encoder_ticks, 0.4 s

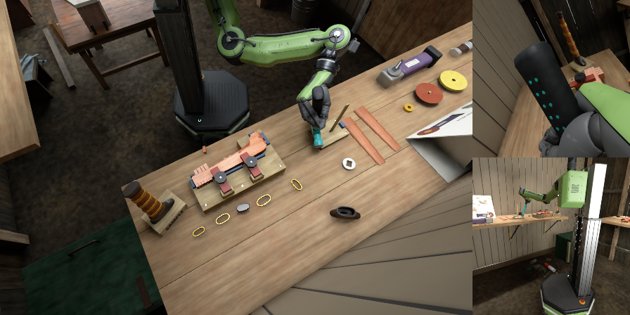R joints 21 66 80 -111 158, 370 -741 1034, 28 -79 -54, -96 -25 -14, 0, tips 15 44 122, 21 49 125, 7 45 124, -11 45 119. Torso joints 648. Base. Camera 127 -1113 1623, 1 43 -90, 100 -4 -1
2290,2798,2955,790,3844,0,15,44,122,21,49,125,7,45,124,-11,45,119,648,0,0,2048

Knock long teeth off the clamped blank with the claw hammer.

2272,2793,2938,798,3866,0,19,69,109,19,28,115,5,37,120,-11,45,119,648,0,0,2048
